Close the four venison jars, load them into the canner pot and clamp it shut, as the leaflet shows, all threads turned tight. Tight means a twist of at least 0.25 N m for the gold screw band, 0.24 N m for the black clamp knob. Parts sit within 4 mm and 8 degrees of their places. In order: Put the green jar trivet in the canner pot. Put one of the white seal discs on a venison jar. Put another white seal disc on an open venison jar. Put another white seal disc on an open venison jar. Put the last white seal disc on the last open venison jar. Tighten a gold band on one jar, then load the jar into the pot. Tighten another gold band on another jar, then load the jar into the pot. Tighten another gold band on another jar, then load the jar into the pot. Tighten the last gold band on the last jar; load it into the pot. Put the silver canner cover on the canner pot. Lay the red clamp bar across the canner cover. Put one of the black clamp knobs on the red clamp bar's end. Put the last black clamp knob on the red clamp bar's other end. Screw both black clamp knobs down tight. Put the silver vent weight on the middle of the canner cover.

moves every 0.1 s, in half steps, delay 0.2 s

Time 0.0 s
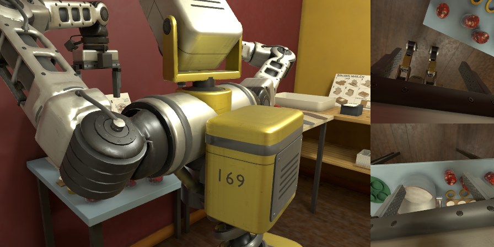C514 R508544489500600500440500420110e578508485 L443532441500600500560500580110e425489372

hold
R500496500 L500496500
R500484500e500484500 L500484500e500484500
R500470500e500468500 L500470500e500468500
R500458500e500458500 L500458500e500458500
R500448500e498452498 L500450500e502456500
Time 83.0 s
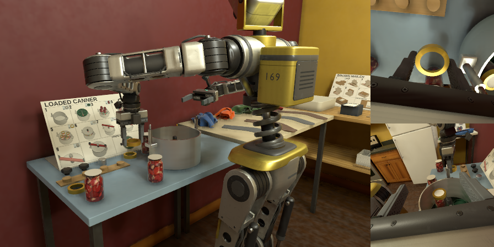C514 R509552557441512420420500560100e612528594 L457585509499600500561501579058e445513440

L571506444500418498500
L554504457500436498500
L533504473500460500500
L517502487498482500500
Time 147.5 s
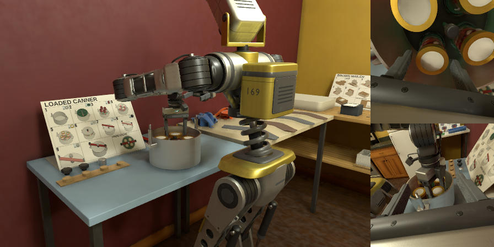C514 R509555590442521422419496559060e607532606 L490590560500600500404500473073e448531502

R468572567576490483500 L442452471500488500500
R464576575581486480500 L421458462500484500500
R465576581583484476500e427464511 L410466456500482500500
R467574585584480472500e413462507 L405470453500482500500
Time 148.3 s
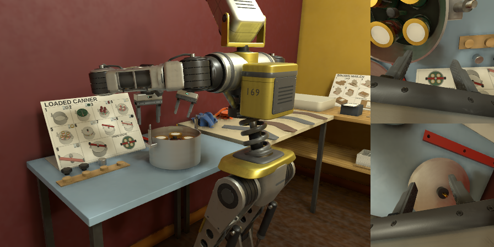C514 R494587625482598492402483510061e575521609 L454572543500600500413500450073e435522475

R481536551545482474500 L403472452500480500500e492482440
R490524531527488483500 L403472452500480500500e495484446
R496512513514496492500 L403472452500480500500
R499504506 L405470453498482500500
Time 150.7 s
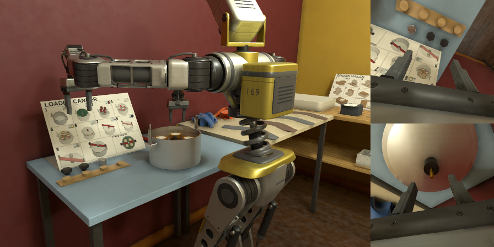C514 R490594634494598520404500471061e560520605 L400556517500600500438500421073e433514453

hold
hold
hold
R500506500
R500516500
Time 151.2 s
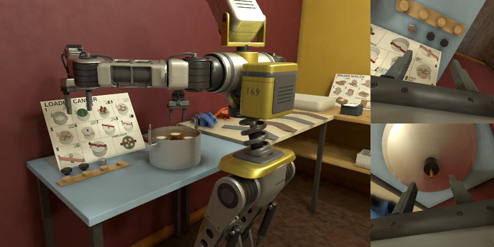C514 R490594634494598520405500470061e560520605 L400556517500600500438500421073e433514453

R500534500
R498550500
R498556500
R500554500
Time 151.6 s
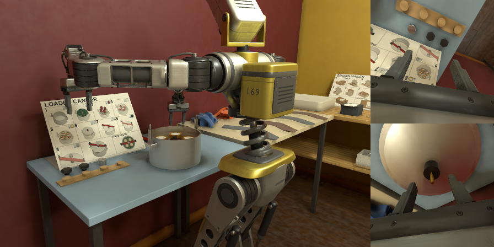C514 R490601634494598520405500470061e559524604 L400556517500600500438500421073e433514453

R502538500
R500520500
R500508500
hold
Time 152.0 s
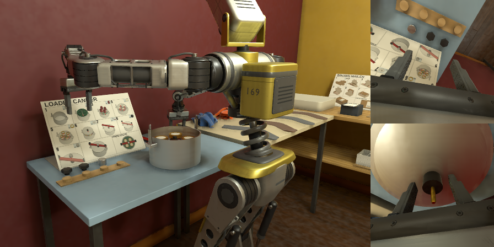C514 R490610634494598520405500470061e557529602 L400556517500600500438500421073e433514453

R500500500
R500500500500500500460
R500500500500500500460
R500500500500500500460
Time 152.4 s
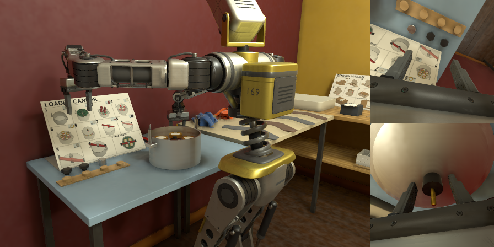C514 R490610634494598520405500470043e557529602 L400556517500600500438500421073e433514453

R500500500500500500490
R500500500500500500490
R500500500500500500490
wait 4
R500498500
R500494500
R500482498
R499468496
R496446487500498502500
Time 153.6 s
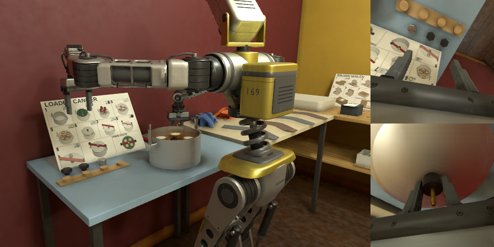C514 R490610634494598520405500470036e557529602 L400556517500600500438500421073e433514453

R498430477500494502500
R500422465500492500500
R501422451500492500500
R499424439500490500500
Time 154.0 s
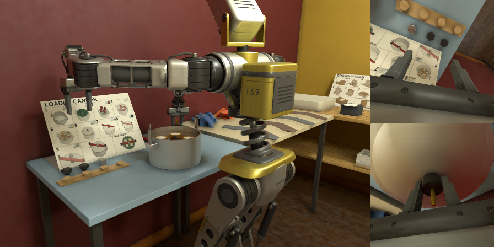C514 R490599631493598519406500467036e562521605 L400556517500600500438500421073e433514453

R499426435500488500500
R498426431500486500500
R500426431500486500500
R500426431500486500500
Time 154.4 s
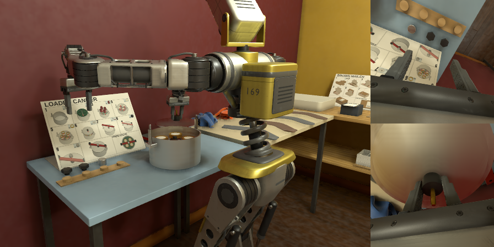C514 R490584617492598519409500459036e565512607 L400556517500600500438500421073e433514453

R500428431500488500500
R498430429500488500500
R499432427500486500500
R499438423500486502500
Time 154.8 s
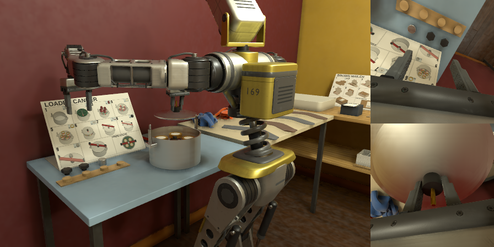C514 R490569602491598518413501450036e566505606 L400556517500600500438500421073e433514453

R500448419500486502500e486466487
R499458414500486500500e476470484
R500466411500486500500e473476483
R500472409500486500500e469478480
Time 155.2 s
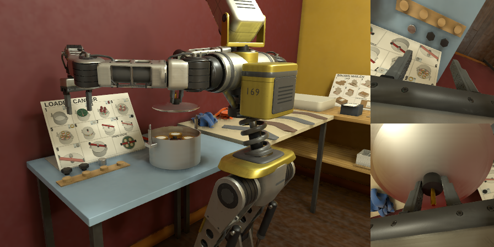C514 R490557585488598516419500442036e562498603 L400556517500600500438500421073e433514454

R500476407500488500500e465478478
R500482407500488500500e460482475
R502486411500486500500e460484473
R501498423500486502500e466490476
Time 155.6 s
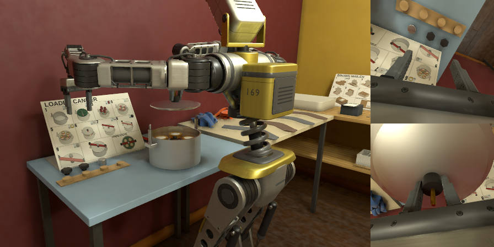C514 R490552565487598515425500434036e554494598 L400556517500600500438500421073e433514454

R501514437500486502500e467500478
R500536455500488500500e470514485
R499554471500490500500e475528492
R500562486500494500500e482530497
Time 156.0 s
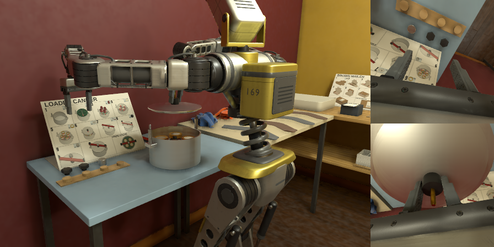C514 R490554549485598514433500426036e547494594 L400556517500600500438500421073e433514454

R503560494500496500500e490526500
R502546498
R500530498500498500500
R500514498
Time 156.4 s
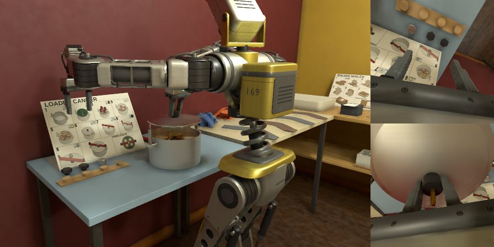C514 R490570546484598513436500423036e544501594 L400556517500600500438500421073e433514453

R500504500
hold
hold
hold
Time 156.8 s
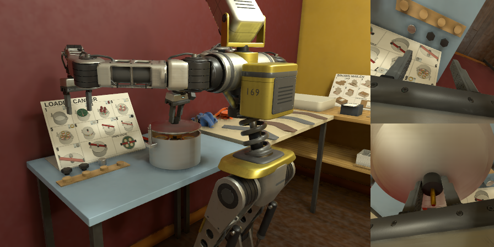C514 R490573546484598513436500423036e543502593 L400556517500600500438500421073e433514453

R502500498
R502508498
R503518496502500500500
R500522498
R500518498
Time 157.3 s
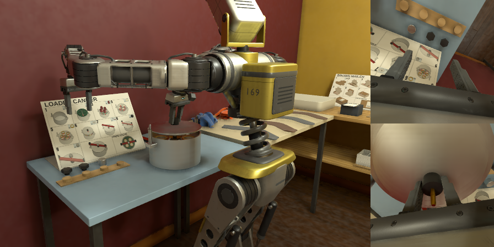C514 R490575546484598513436500423036e542504593 L400556517500600500438500421073e433514453

R500510500
R502504498
hold
R502496500
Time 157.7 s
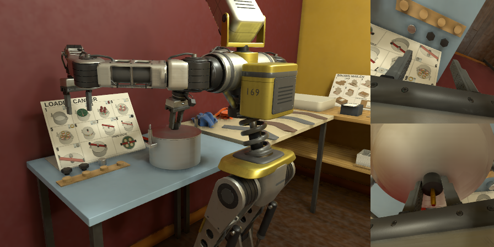C514 R490579546484598514436501423036e542506593 L400556517500600500438500421073e433514453

hold
hold
R500502500500500500521
hold
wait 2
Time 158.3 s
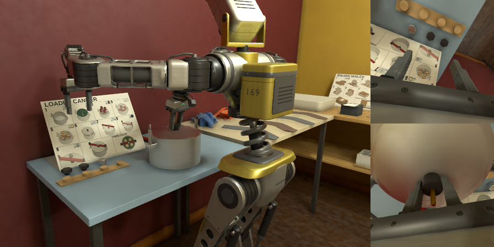C514 R490579546484598514436500423056e542506593 L400556517500600500438500421073e433514453

R500498500
R500494500
R499482504500504500500
R496466509500510502500
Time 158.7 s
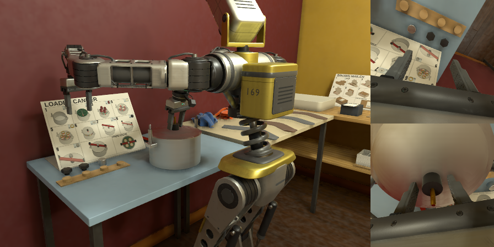C514 R490579546484598514436500423057e542506593 L400556517500600500438500421073e433514453

R488458520497526506496
R479458537496546511500
R472468554493566515500
R465480569489580518500
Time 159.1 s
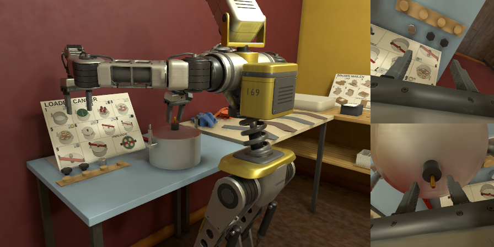C514 R488571550482597515422496438053e545502595 L400556517500600500438500421073e433514453

R460488576488588524500
R460492576487592526500
R460494576485592526500
R460498576485590528500e509512508
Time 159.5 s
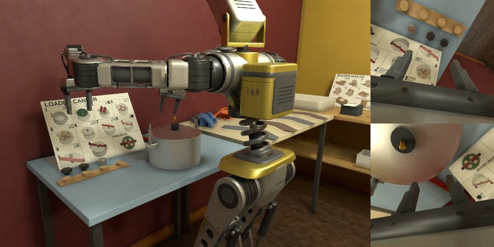C514 R479567566478596520403478499053e549504598 L400556517500600500438500421073e433514453

R462508575483590529500e509514508
R463522569483590529500
R464534567480588531500
R466542563480588533500
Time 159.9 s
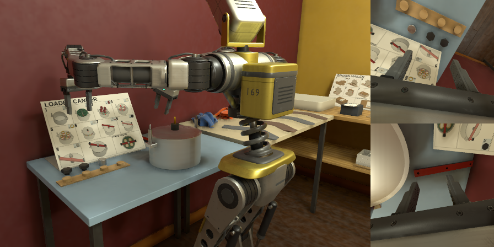C514 R470570585473593525439463570053e550508599 L400556517500600500438500421073e433514453

R466546563480588533500
R464548563478586535500
R467550561477586537500
R467550561475584536500
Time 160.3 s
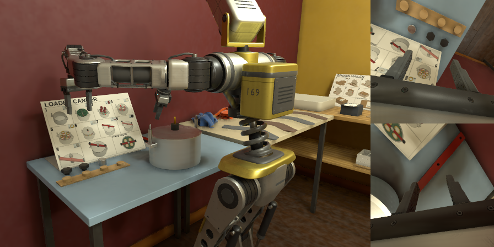C514 R463579597469590529497469595053e550518599 L400556517500600500438500421073e433514453

R470552556476576534500
R473558548480566531500
R480560535486550524500
R488556520491530515500
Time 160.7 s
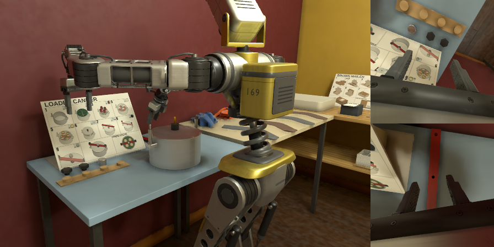C514 R457591610465588533557492582053e547529596 L400556517500600500438500421073e433514453

R492544509497514508500
R496526501
R498512498
hold
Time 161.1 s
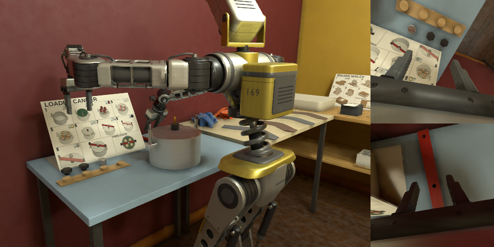C514 R455601613464587535569500573053e545535593 L400556517500600500438500421073e433514453

hold
hold
R500504500
R500512498
R501528496
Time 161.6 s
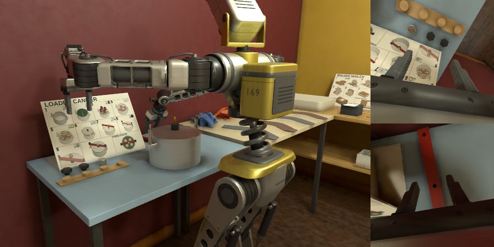C514 R455602613464586535568499573053e545535593 L400556517500600500438500421073e433514453

R501542496
R501550496
R498548498
R500534498
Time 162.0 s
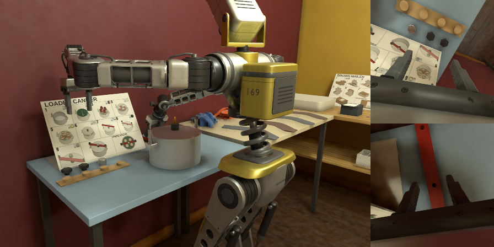C514 R455610612464586535568500573053e544540590 L400556517500600500438500421073e433514453

R500518498
hold
hold
R500500502498500500460
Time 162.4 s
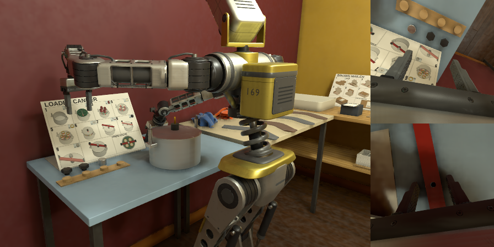C514 R455615612464586535568499573053e543542588 L400556517500600500438500421073e433514453

R500500502498500500460
R500500500500500500460
R498500498500500500490
R498500498500500502490
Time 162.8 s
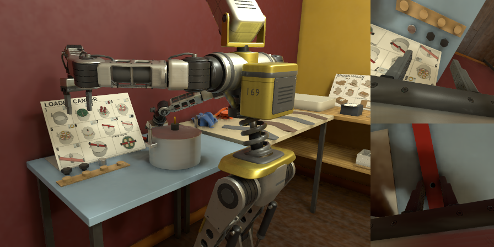C514 R455615612464587534568500573030e543542588 L400556517500600500438500421073e433514454

R498500498500500500490
hold
hold
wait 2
R500498498
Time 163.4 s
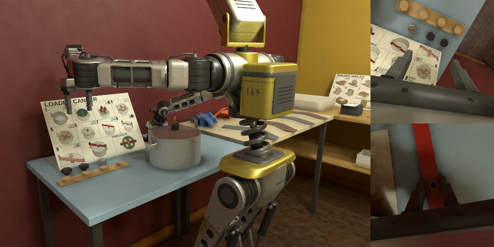C514 R455615612464587534568500573030e543542588 L400556517500600500438500421073e433514454

R500494498
R503482496500498500500
R507466497
R513444496502498500500
R522428490500496500500
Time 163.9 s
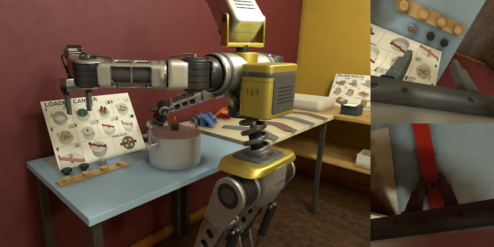C514 R456611611464587533568500574030e544541590 L400556517500600500438500421073e433514453

R533418486500492500500e539454545
R540416481500490498500e545450543
R547416478499490496500e546450539
R551414477499488496500e551450535
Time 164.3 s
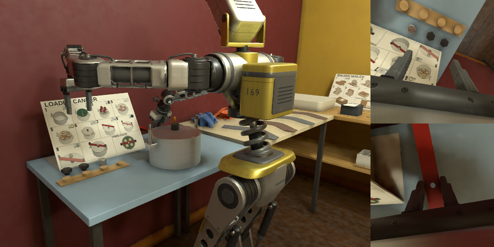C514 R463597608463588531564499577030e553532599 L400556517500600500438500421073e433514454

R553418475499484496500
R550420470499480496500
R550426460499472494500
R548430450497464491500
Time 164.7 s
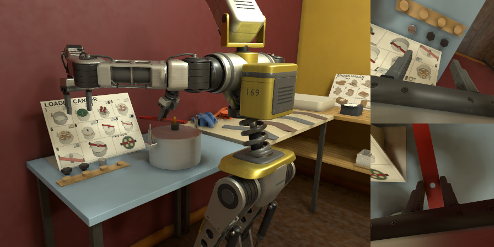C514 R474580602463589526554498584030e564522606 L400556517500600500438500421073e433514454

R546438437495456491500
R543442428495448493500
R540450422495442495500
R537454417496438497500
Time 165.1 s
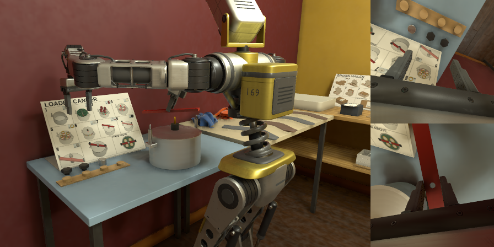C514 R485567589463592510523498597030e573516609 L400556517500600500438500421073e433514454

R530464412496438501500e514490502
R520472408495438505500e500494500 Le500498502
R509484404495440507500e488500498
R499492402494444509500
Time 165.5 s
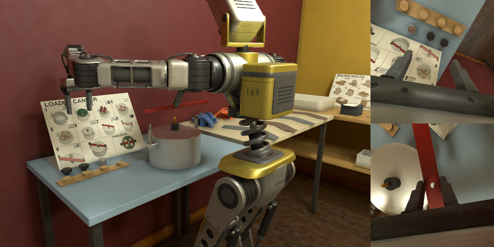C514 R491560570463592489475501597030e576514609 L400556517500600500438500421073e433514454

R493498411494450511500
R493500424496456511500
R496500440496468509500
R497498459497480508500
